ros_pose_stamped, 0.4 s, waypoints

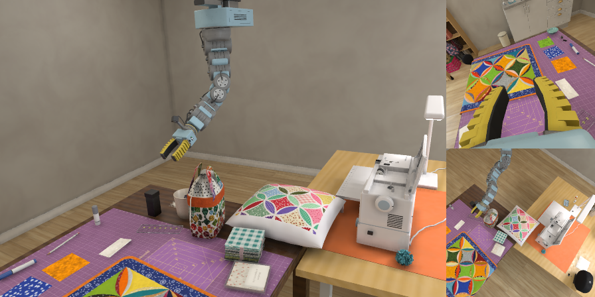R 783 165 405, 88 -8 -47, -11 -99 -3, 44. Base. Camera 1721 1000 825, -81 -50 -31, -51 86 -6
pose: {position: {x: 0.7832, y: 0.1649, z: 0.4047}, orientation: {x: 0.855, y: -0.053, z: 0.515, w: 0.017}}
gripper: {position: 0.0444}
base: {forward: 0.0000, left: 0.0000, turn_left: 0.000}

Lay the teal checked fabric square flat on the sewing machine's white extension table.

pose: {position: {x: 0.7798, y: 0.2799, z: 0.3926}, orientation: {x: 0.868, y: -0.012, z: 0.497, w: -0.003}}
gripper: {position: 0.0308}
